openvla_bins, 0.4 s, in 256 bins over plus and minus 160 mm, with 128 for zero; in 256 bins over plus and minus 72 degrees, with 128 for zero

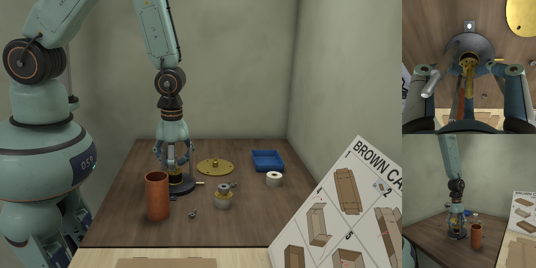R -80 95 925, 0 94 35, 86 18 -47, 26, tips 0 -21 132, 18 10 132, -18 10 132. Camera 1274, 0 -94 -35

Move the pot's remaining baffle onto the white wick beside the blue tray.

128 136 131 128 128 128 47 128 128 128 128 128 128 128 128 128
